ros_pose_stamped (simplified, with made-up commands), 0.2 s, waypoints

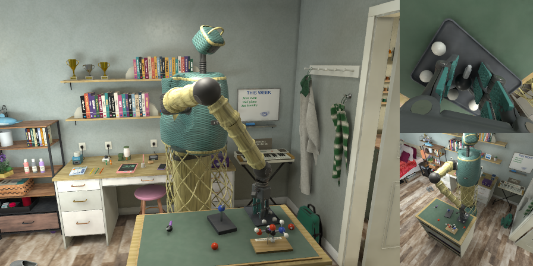R 605 22 38, -1 0 -100, -100 -9 0, 39. Camera 1572 -811 769, -86 44 -25, 46 89 -1
pose: {position: {x: 0.6048, y: 0.0216, z: 0.0380}, orientation: {x: 0.738, y: -0.675, z: -0.003, w: 0.001}}
gripper: {position: 0.0392}

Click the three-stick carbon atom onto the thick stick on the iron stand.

pose: {position: {x: 0.6050, y: 0.0215, z: 0.0383}, orientation: {x: 0.743, y: -0.669, z: -0.004, w: 0.003}}
gripper: {position: 0.0002}
